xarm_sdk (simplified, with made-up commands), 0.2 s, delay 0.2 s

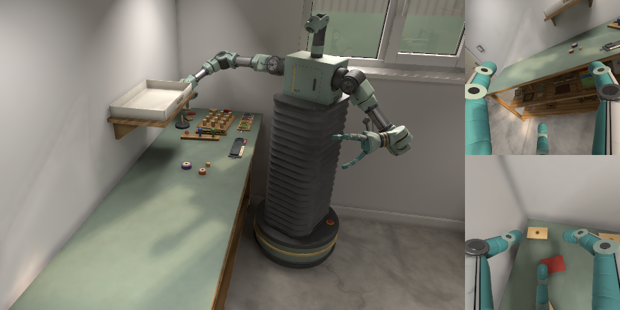R 176 -802 95, -53 -54 -65, -32 84 -43, 69, tips 0 -43 145, 37 21 145, -37 21 145. L 408 357 241, 68 -71 -18, -71 -70 4, 142, tips 0 82 147, 71 -41 147, -71 -41 147. Base. Camera 1647 807 875, -67 -56 -48, -65 76 2
right.set_servo_cartesian([176.0, -802.4, 94.8, -146.4, -38.6, 178.4])
right.set_gripper_position(415)
right.move_thumb(0.0, -42.8, 145.2)
right.move_index(37.0, 21.3, 145.0)
right.move_middle(-36.9, 21.3, 145.0)
left.set_servo_cartesian([407.5, 357.0, 240.6, 166.8, -79.6, -32.5])
left.set_gripper_position(850)
left.move_thumb(0.0, 82.0, 146.6)
left.move_index(71.1, -41.0, 146.5)
left.move_middle(-71.1, -41.0, 146.5)
base.move(0.0, 0.0, 0.0)

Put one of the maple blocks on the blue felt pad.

right.set_servo_cartesian([163.5, -822.1, 87.4, -137.2, -27.5, 159.5])
right.set_gripper_position(414)
right.move_thumb(0.0, -42.6, 145.2)
right.move_index(36.9, 21.3, 145.1)
right.move_middle(-36.8, 21.4, 145.1)
left.set_servo_cartesian([407.5, 357.2, 240.5, 166.9, -79.6, -32.7])
base.move(0.1, 0.1, 0.0)
